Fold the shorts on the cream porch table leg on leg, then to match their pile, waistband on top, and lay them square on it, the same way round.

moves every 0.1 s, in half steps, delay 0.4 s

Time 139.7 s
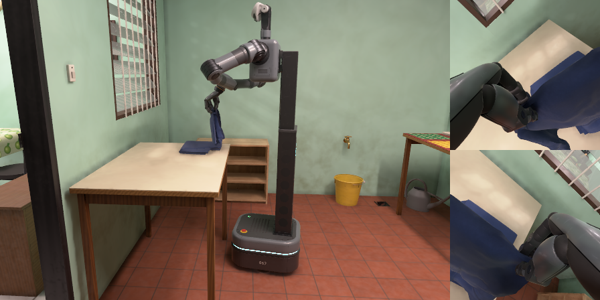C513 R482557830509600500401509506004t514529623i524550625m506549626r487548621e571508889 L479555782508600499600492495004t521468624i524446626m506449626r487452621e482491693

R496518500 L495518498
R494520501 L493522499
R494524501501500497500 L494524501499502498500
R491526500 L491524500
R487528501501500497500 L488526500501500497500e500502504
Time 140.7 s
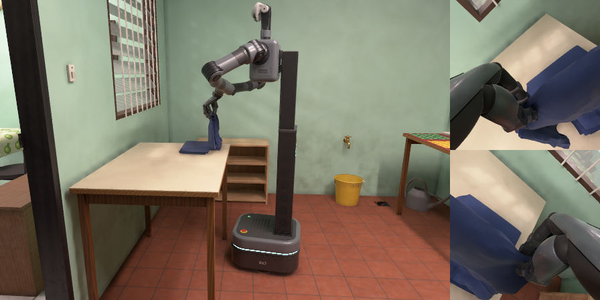C513 R479567831512599500401512506003t514529623i524550625m506549626r487548621e568512886 L476565782511599499599489494004t521468624i524446626m506449626r487452621e483493694

R473534501500500496500 L473536501500500496500
R471534502500502496500 L473536501502500495500
R471536502500502496500 L470534500502500495500
R471536502500500496500 L470534500500500496500
R470534503500500496500e465504487 L471534502500500496500e494504515
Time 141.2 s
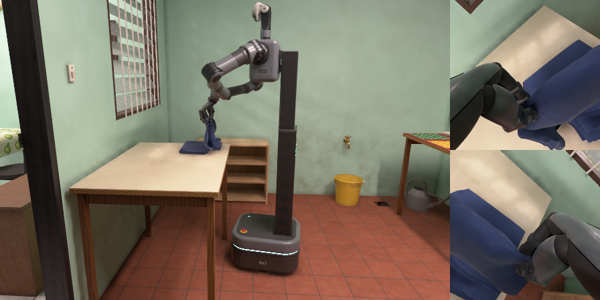C513 R472578831516599499401516505003t514529623i524550625m506549626r487548621e561515882 L469575783516599498599484495004t521468624i524446626m506449626r487452621e483495696

R470532503500500496500e464502485 L470534503500502496500e495502516
R470532503499500494500 L470534503501500493500e497506515
R471532502499500494500 L470532500e499508514
R470530500500500496500 L472530499500500496500
R473530501501500497500 L473528501500502496500
